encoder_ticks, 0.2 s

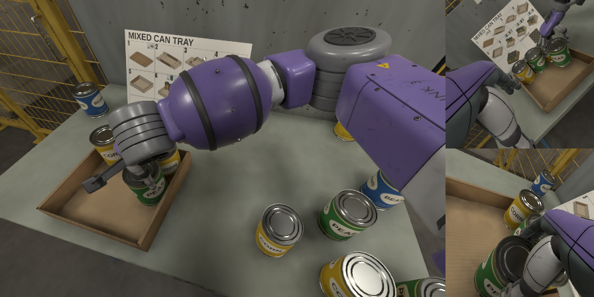R joints 108 15 -99 114 46 -72 79, 428 103 971, 0 0 -100, 88 48 0, 75, tips 15 4 125, 24 93 125, 6 93 125, -10 42 56. L joints 145 103 -93 105 -66 91 144, 333 441 1157, 0 0 -100, -71 70 0, 96, tips 15 10 124, 24 -104 125, 6 -105 126, -10 -40 66. Torso joints 467. Base. Head -14 50. Camera 145 -18 1350, 62 -16 -77, -24 -97 0
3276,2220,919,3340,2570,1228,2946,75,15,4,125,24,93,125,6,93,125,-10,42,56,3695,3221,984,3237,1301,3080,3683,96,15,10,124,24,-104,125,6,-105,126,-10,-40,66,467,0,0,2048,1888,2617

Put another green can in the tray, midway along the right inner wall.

3258,2219,907,3334,2547,1237,2951,60,18,47,116,22,71,125,6,72,122,-10,43,56,3693,3221,982,3238,1300,3078,3682,96,15,10,124,23,-104,125,6,-105,126,-10,-40,65,468,0,0,2048,1889,2617
